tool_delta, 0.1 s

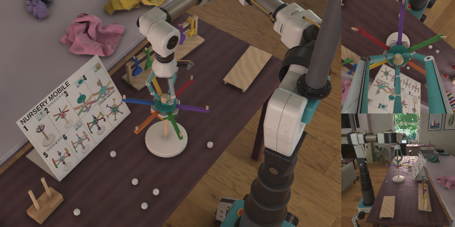R -27 1316 1081, 0 100 0, -57 0 -82, 26, tips 0 -19 199, 17 10 199, -18 9 200. Base. Camera 1574, -1 79 61, 100 1 0

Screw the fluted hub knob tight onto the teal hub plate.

R500501500500500482486t500501500i499499500m502499500 B500500500
